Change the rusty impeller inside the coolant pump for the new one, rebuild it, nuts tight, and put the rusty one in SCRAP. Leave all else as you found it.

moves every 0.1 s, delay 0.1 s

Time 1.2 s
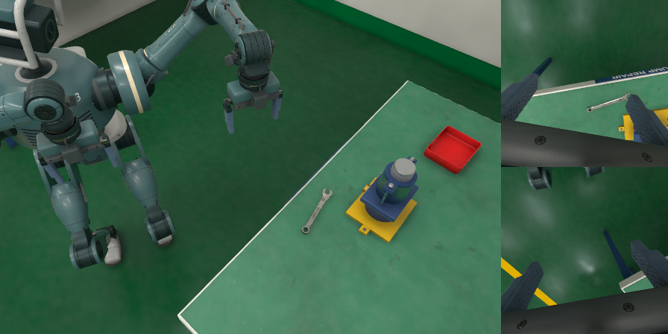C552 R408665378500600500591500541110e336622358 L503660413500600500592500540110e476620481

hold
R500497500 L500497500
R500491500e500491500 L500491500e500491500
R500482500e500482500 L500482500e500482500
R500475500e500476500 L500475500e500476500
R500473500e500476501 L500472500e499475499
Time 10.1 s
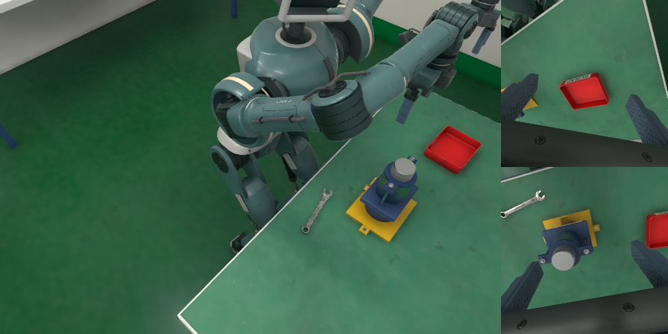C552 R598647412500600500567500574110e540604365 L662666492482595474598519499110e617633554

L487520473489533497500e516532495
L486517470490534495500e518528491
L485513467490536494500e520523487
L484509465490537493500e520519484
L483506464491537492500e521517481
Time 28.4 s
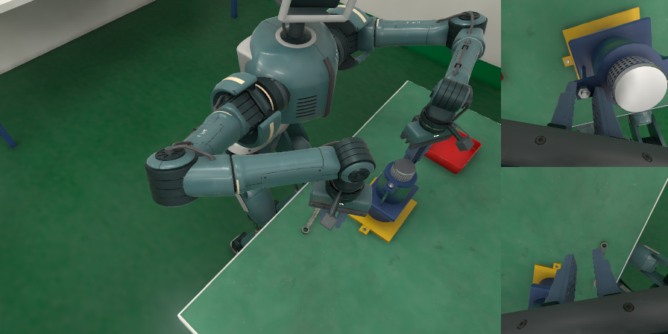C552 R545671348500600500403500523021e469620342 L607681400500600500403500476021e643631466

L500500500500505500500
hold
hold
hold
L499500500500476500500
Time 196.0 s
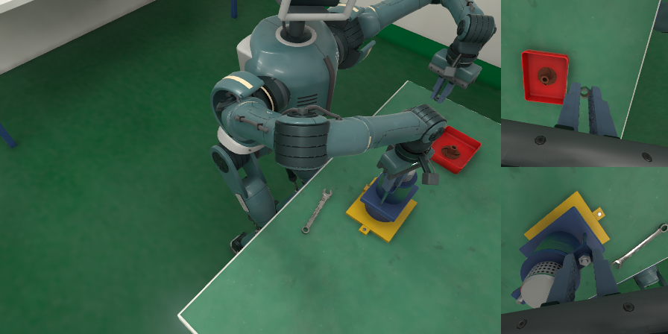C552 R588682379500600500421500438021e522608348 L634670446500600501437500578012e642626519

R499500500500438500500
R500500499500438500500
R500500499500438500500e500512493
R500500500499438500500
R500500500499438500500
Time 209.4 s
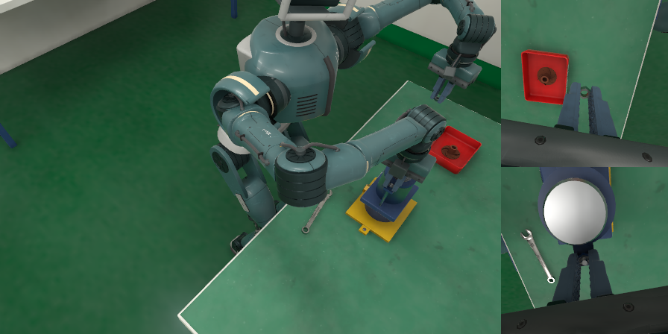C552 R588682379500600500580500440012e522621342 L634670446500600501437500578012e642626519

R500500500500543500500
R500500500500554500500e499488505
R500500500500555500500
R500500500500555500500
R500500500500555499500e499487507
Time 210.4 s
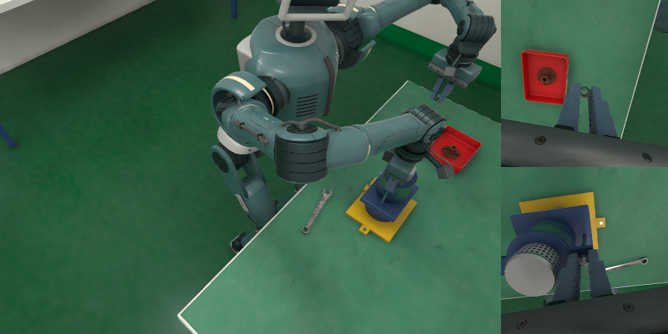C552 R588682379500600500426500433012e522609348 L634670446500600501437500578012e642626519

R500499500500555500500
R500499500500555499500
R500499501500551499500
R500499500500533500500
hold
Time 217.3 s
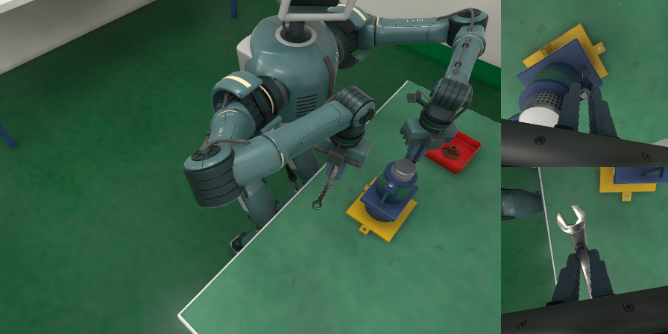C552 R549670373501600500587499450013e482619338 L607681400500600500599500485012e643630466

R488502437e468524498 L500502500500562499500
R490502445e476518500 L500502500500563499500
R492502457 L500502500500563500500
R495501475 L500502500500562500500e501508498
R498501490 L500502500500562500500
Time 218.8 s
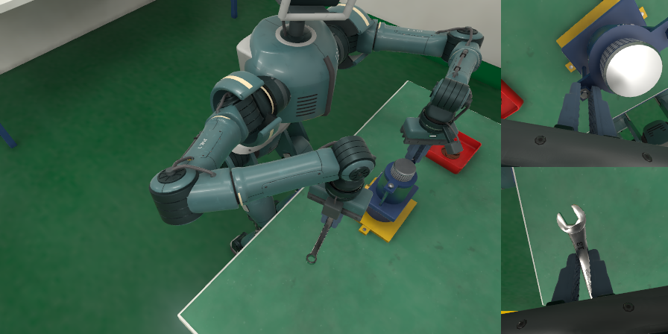C552 R544671349500600500587500451013e470628338 L607681399500600500401500515012e644641463

hold
hold
L500500500
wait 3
L500501500500489500510
L500502500500476500509
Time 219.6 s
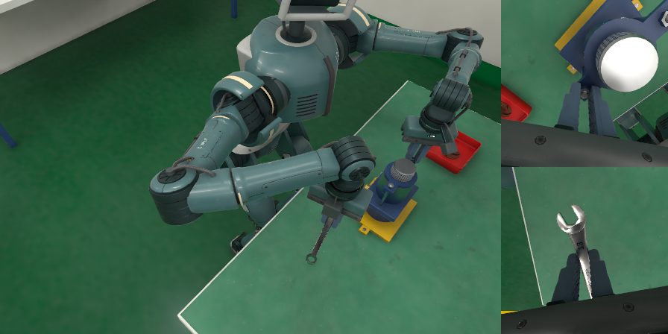C552 R545671349500600500587500451013e470628338 L607681399500600500401500513018e644641463

L500501500500460500500
L500500500500447500500e500494502
L500500500500439500500
L500500501501438500500
L500500501501438501500e500494502
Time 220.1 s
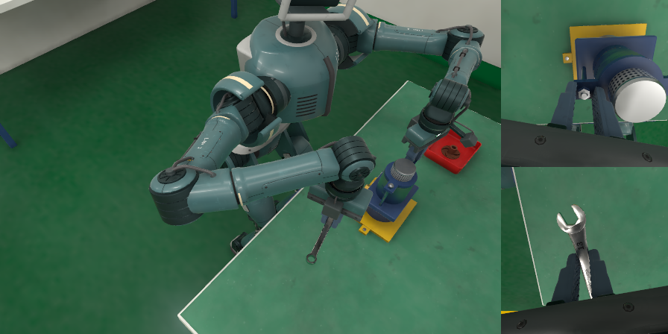C552 R544671349500600500587500451013e470628338 L607681400500600500429500429021e644639464

L500500500500438500500
L501499500500437500500e499492501
L500499500500437500500
L500500500501438501500e499491502
L500500500501438501500
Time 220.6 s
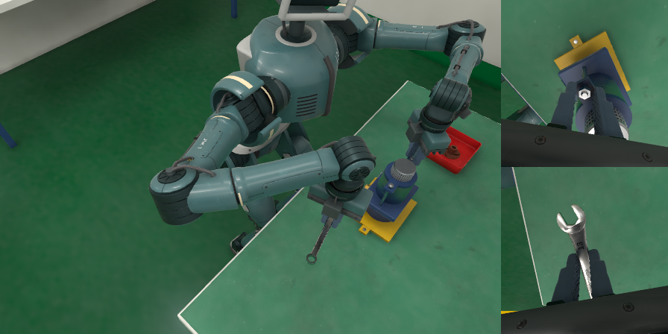C552 R545671349500600500587500451013e470628338 L607681400500600500532500405021e644635465

L500499499500437500500
L500500500500437500500e498490501
L500500500500438500500
L500500500501438500500
L500500500501438500500
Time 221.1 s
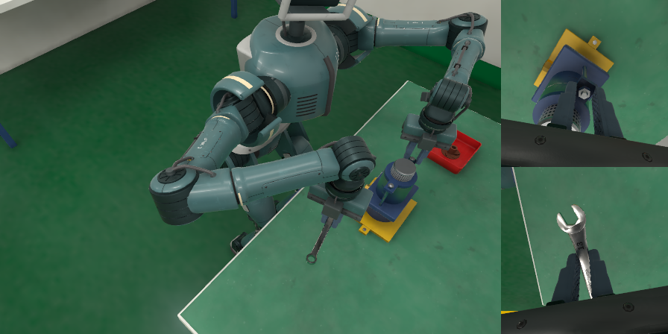C552 R545671349500600500587500451013e470628338 L607681400500600500599500486021e643631465

L500500500500437501500e498490502
L500500500500437500500
L500500501500438500500
L500500500500438500500e497490501
L500499500500437500500
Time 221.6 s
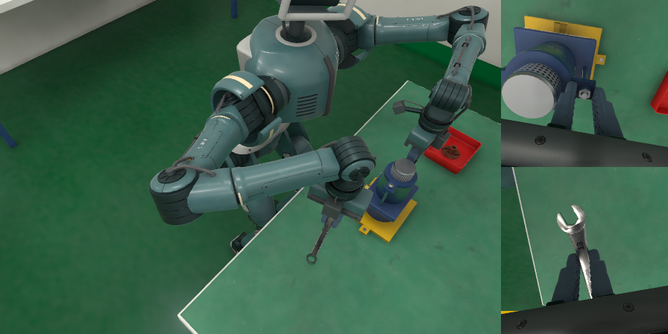C552 R545671348500600500587500451013e470628338 L607681400500600500556500583021e642626466

L500499500500437500500e496487502
L500500500500441501500
L500500500500454501500
L500500500500470500479
L500500500500485500500
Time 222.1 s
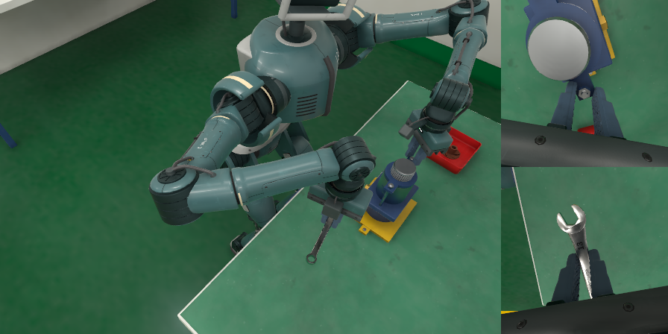C552 R545671349500600500587500451013e470628338 L608681400500600500471500596016e640621467

hold
hold
hold
hold
L500500500500524500500e500501499
L500500500500549500500
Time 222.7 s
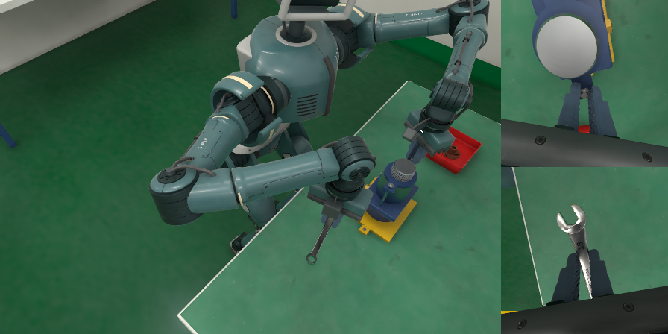C552 R545671349500600500587500451013e470628338 L607681400500600500477500597012e640621467

L500500500500561500500
L500500500500561500500
L500500500499561500500e503510499
L500500500499562500500
L500500500499562500500
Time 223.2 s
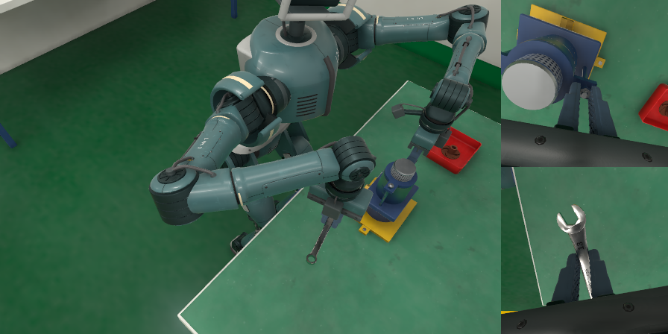C552 R544671349500600500587500451013e470628338 L607681399500600500576500565012e642627466

L500500500500562500500e502509498
L500500500500562500500
L500500500499562500500
L500500500499562500500e502508500
L500500500499561500500
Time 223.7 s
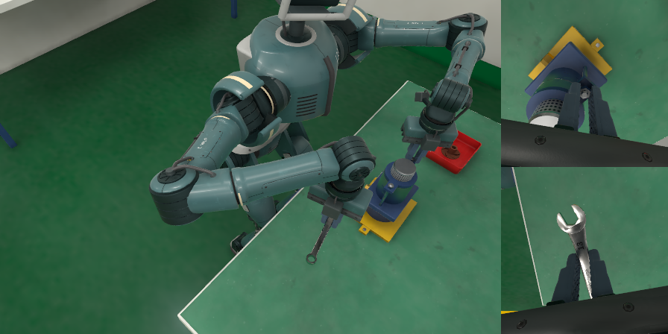C552 R545671349500600500587500451013e470628338 L607681399500600500593500462012e643632465

L500500500499562499500
L500500500499562499500e501507499
L500500500500562499500
L500500500500562500500
L500500500500562500500e501506499
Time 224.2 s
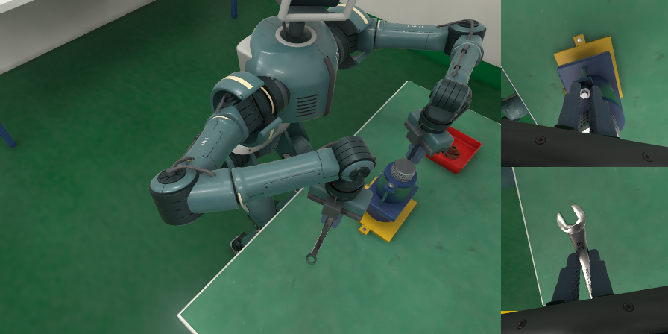C552 R544671349500600500587500451013e470628338 L607681400500600500509500400012e644636464

L500500500499562500500
L500500500499561500500
L500500500499562500500e501506500
L500500500499562500500
L500500500499562500500
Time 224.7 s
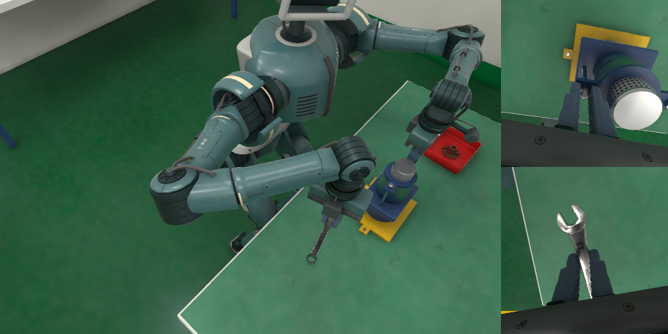C552 R545671349500600500587500451013e470628338 L607681400500600500415500447012e644639464

L500500500499561500500e500505499
L500500500500557500500
L500500500500538500500
hold
hold
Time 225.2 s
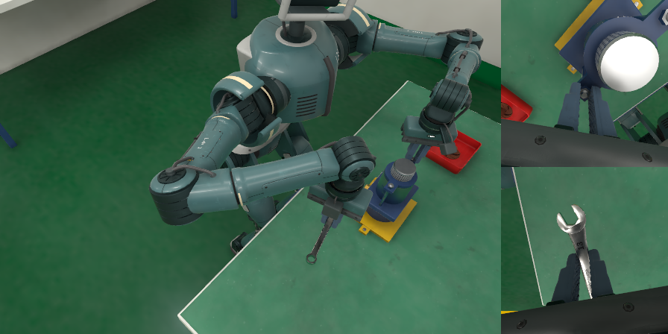C552 R544671349500600500587500451013e470628338 L607681400500600500402500522012e644642463

hold
L500500500500489500510
L500500500500476500509
L500500500500460500500e500493502
L500500500500447500500
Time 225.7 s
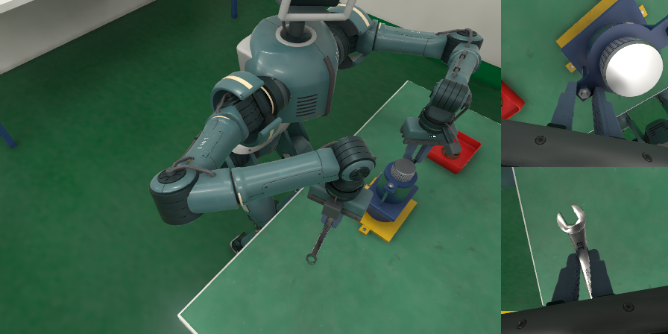C552 R545671349500600500587500451013e470628338 L607681400500600500400500490021e644641463

L500500500500440500500
L500500500500437500500
L500500500500437500500e500494502
L500500500500437501500
L500500500501438501500e499492501
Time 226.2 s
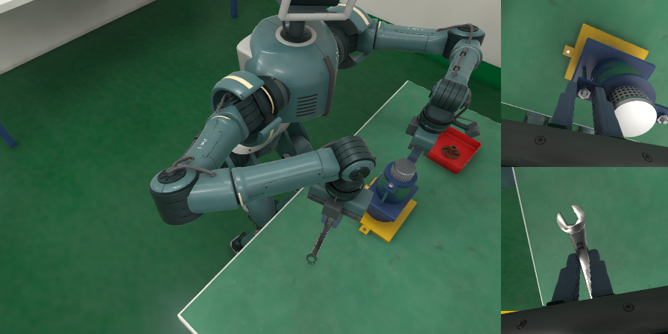C552 R544671349500600500587500451013e470628338 L607681400500600500463500407021e644638464

L500500500501438500500
L500499500501437500500
L500500501500437500500e499492502
L501500500500437500500
L500500500500438500500
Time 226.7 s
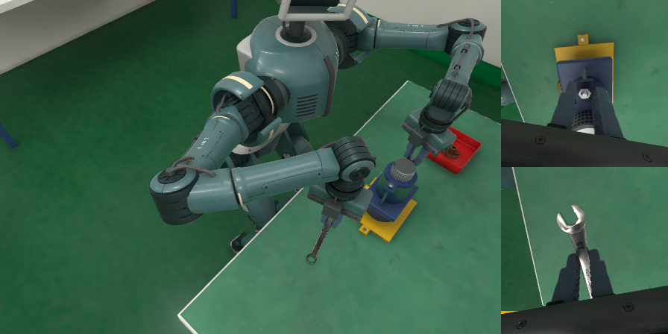C552 R545671349500600500587500451013e470628338 L608681400500600500567500426021e643634465

L500500500500438501500e498490501
L500500500500438501500
L500500500501437500500
L500500500501438500500
L499500500500437500500e497489501
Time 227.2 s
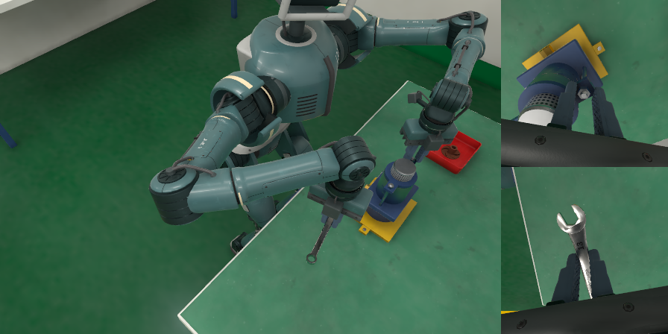C552 R545671349500600500587500451013e470628338 L607681400500600500596500527021e643630465

L500500500500437500500
L500500500500438500500
L500500500500438501500e497489502
L500500500500437501500
L500499500500440500500
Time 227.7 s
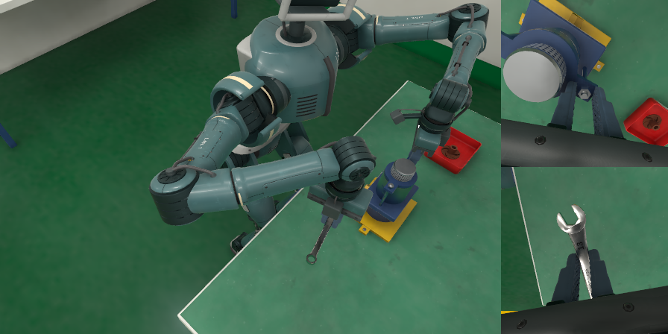C552 R545671349500600500587500451013e470628338 L607681400500600500519500598021e641624467

L500500500500453500500
L500500500500470500479
L500500501500485500500
L500500500
hold
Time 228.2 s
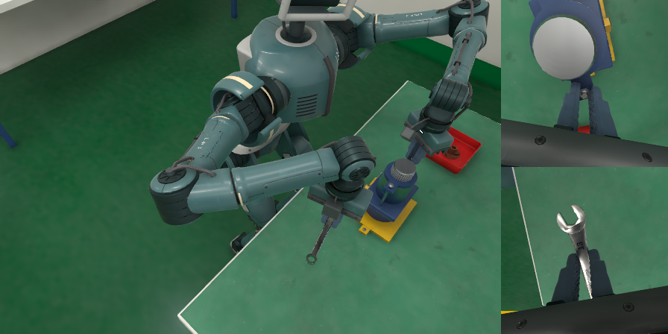C552 R545671348500600500587500451013e470628338 L607681400500600500470500595013e640622467

hold
hold
L500500500500524500500e500501499
L500500500500548500500
L500500500500561500500
L500500500500561500500
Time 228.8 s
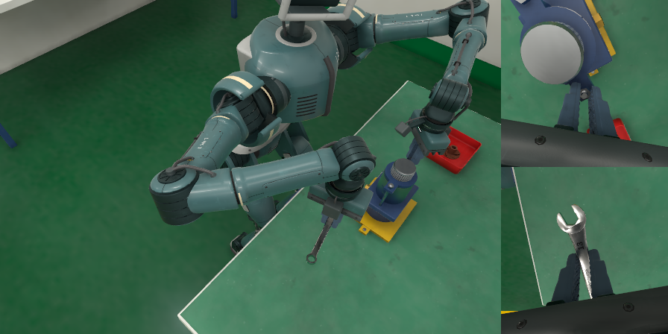C552 R545671349500600500587500451013e470628338 L607681400500600500512500599012e641625466

L500500500500561500500e503509499
L500500500500561500500
L500500500500562500500
L500500500500561500500e502508499
L500500500499561500500
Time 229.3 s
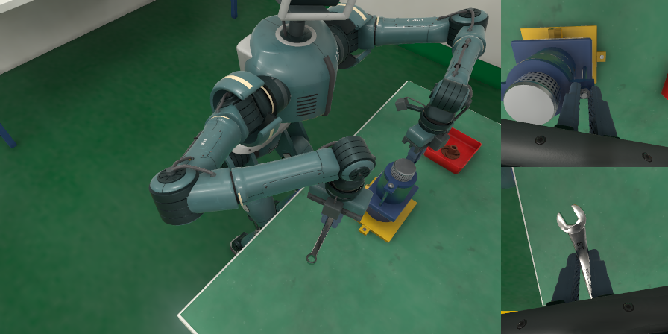C552 R545671348500600500587500451013e470628338 L607681399500600500594500534012e643630465

L500500500499561500500
L500500500499562500500
L500500500500561500500e501506499
L500500500500561499500
L500500500499561499500
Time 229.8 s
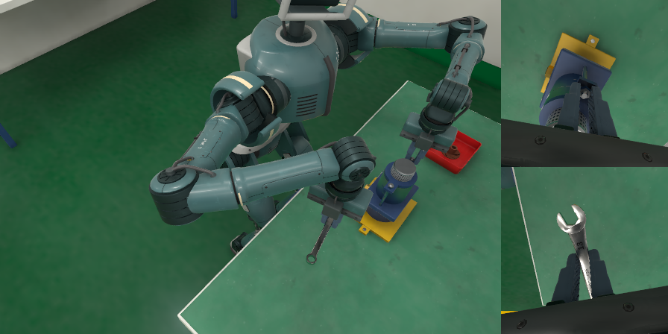C552 R544671349500600500587500451013e470628338 L607681400500600500574500433012e643634465

L500500500499562500500
L500500500499562500500e501505500
L500500500500561500500
L500500500500562500500
L500500500499561500500
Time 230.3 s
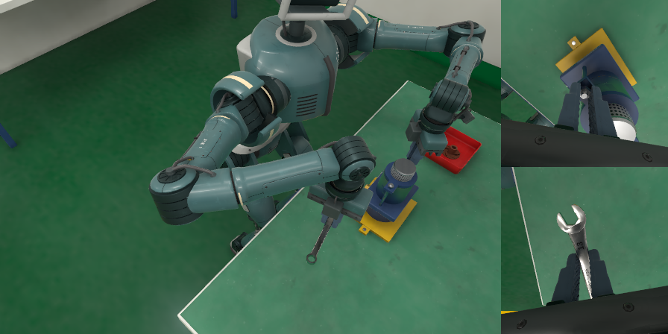C552 R545671349500600500587500451013e470628338 L607681400500600500474500403012e644638464

L500500500499562500500e501504501
L500500500499562500500
L500500500499562500500
L500500500499561500500
L500500500499557500500
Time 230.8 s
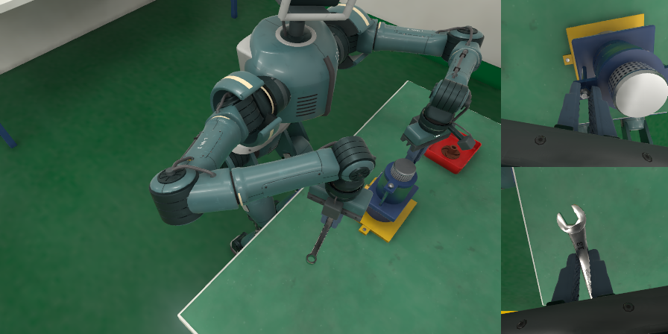C552 R544671349500600500587500451013e470628338 L607682400500600500402500479012e644641464

L500500500500537500500e500500500
L500500500500515500500
hold
hold
L500500500500489500510
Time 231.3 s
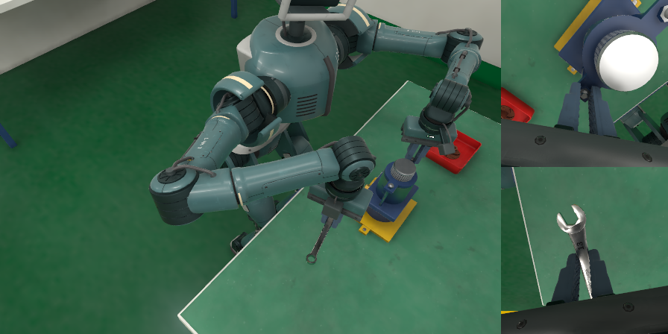C552 R545671349500600500587500451013e470628338 L607682400500600500403500523012e644641463

L500500500500476500509
L500500500500460500500
L500499500500448500500
L500499500501442500500e500492502
L500500500501441500500
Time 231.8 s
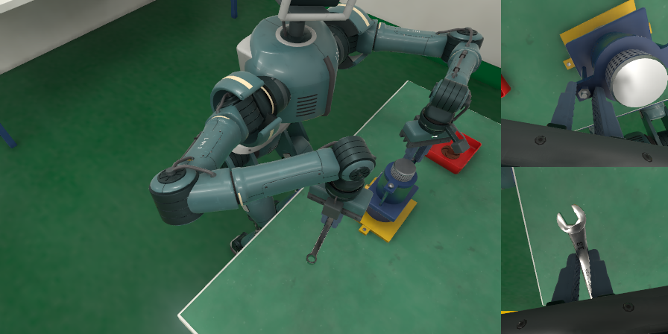C552 R545671349500600500587500451013e470628338 L607681400500600500408500462021e644640464

L500500500500440500500
L500500500500440500500
L500500500500440500500e500492503
L500500500500440500500
L500500500500440500500
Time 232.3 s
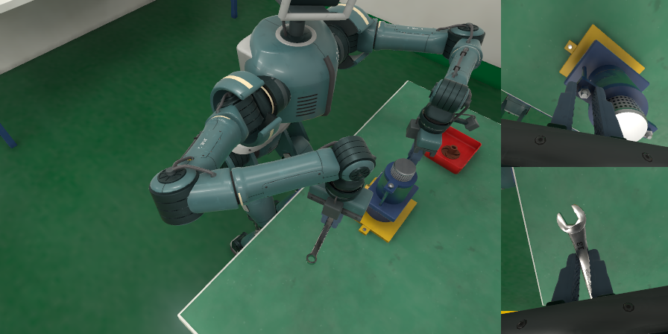C552 R545671349500600500587500451013e470628338 L607681399500600500489500401021e644636465

L500500500501440501500
L500500500500441501500e499492502
L500499500500440500500
L500500501500440500500
L500500500500440501500e499492502
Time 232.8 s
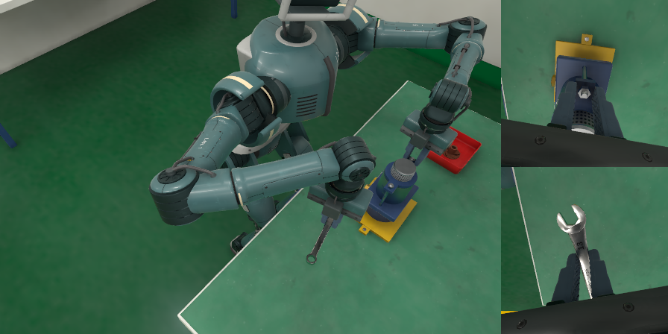C552 R544671349500600500587500451013e470628338 L607681400500600500582500442021e643633465

L500500500501440501500
L500499500501440500500
L500500500500440500500e498490502
L500500500500443500500
L500500500500455500500
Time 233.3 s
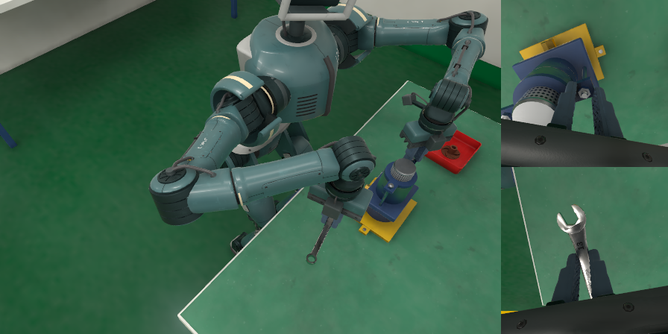C552 R545671348500600500587500451013e470628338 L607681400500600500590500543021e642628466

L500500500500470500479
L500500500500485500500
hold
hold
hold
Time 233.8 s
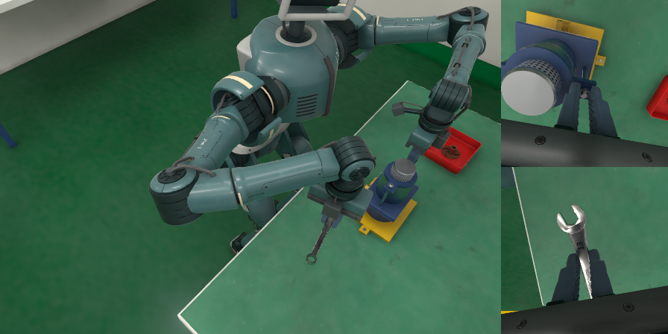C552 R545671349500600500587500451013e470628338 L607681400500600500568500573012e642627466

hold
L500500500500524500500
L500500500500549500500e502506500
L500500500500561500500
L500500500500562500500
L500500500500562500500e502509499
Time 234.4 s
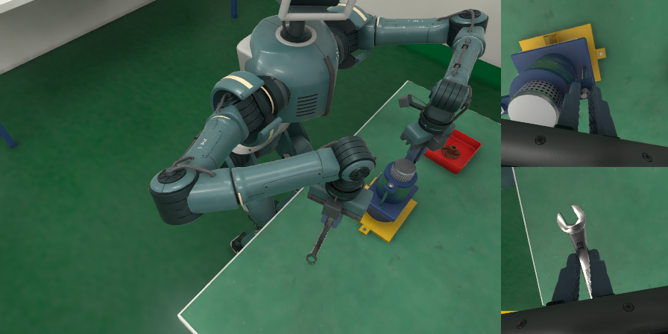C552 R545671349500600500587500451013e470628338 L607681400500600500599500516012e643631465

L500500500500562500500
L500500500500561500500
L500500500499562500500e501507499
L500500500499562500500
L500500500499562500500
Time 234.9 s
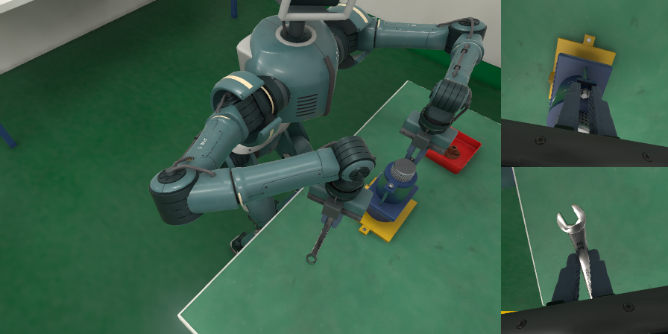C552 R545671349500600500587500451013e470628338 L607681400500600500559500419012e644635465

L500500500500562500500e501507499
L500500500500562500500
L500500500499562500500
L500500500499562500500e501506500
L500500500499562500500
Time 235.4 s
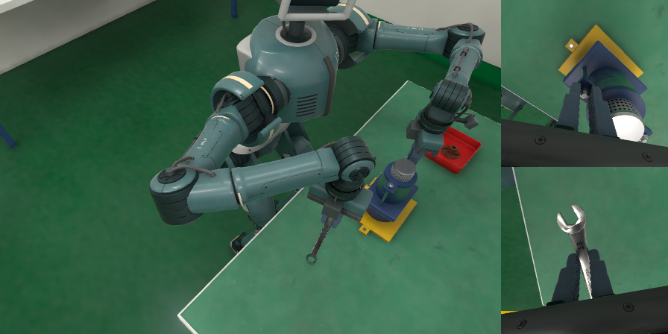C552 R545671348500600500587500451013e470628338 L607681400500600500455500411012e644639464

L500500500500488500500
hold
hold
hold
hold
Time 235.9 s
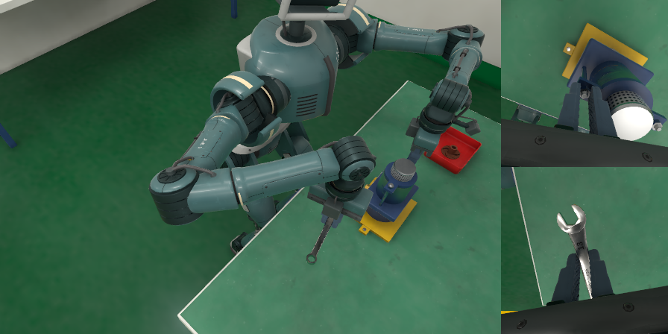C552 R545671349500600500587500451013e470628338 L607681400500600500454500411012e644639464

R514498511 L500500500500499500510
R529496522 L500497500500499500509
R543494531 L500485500
R548494535e554475502 L502473503
R550494537e558475507 L511471517e504485517
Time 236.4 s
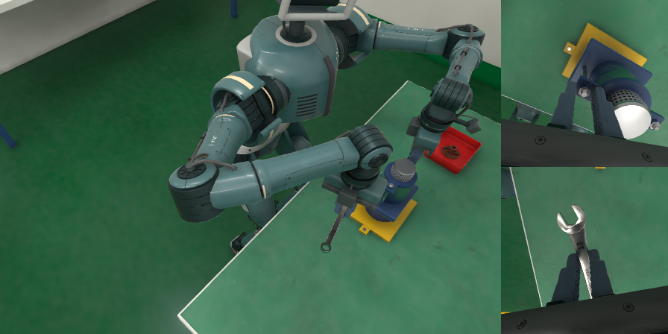C552 R557670358500600500587500451013e488620337 L607677399500600500455500411021e644636464

R549496537e556480510 L522478534e509482539
R540503530e546489509 L531489547e512489555
R527511521 L534497553e511501562
R513510509 L535500555e507508563
R504504503 L535500555
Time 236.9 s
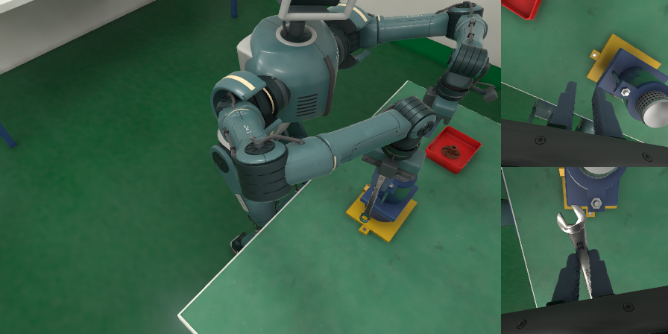C552 R577671373500600500587500451013e509615341 L621670420499600499455499411021e649634491

L536500555
L536501556
L536500555501500499500
L535500554
L530500546
